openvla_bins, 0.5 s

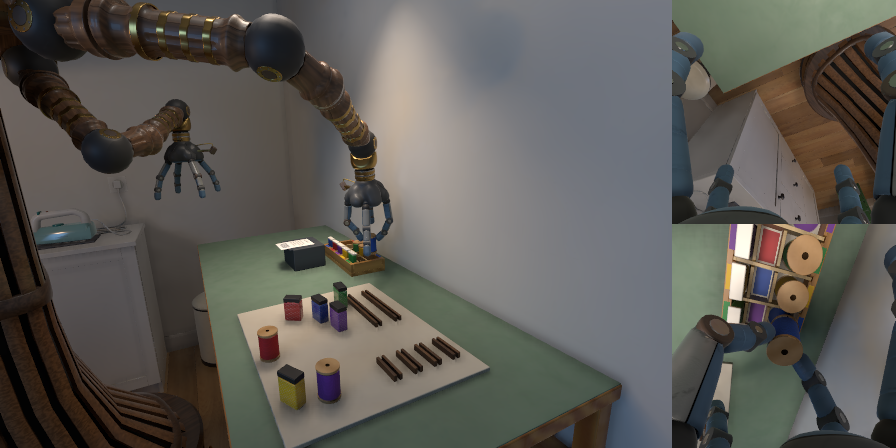R 105 35 1087, 10 93 35, 98 -5 -17, 34, tips 0 -26 179, 124 0 173, 0 27 180, -129 0 171. L -541 -121 1284, 5 97 24, 70 13 -70, 195, tips 0 110 179, 110 0 179, 0 -110 179, -110 0 179. Base. Camera 409, -5 -97 -24

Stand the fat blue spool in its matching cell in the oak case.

127 143 129 128 128 128 25 128 128 128 128 128 128 128 128 128 128 128 128 128 128 128 128 128 128 255 128 128 128 128 128 128 128 128 128 128 128 128 128 128 128
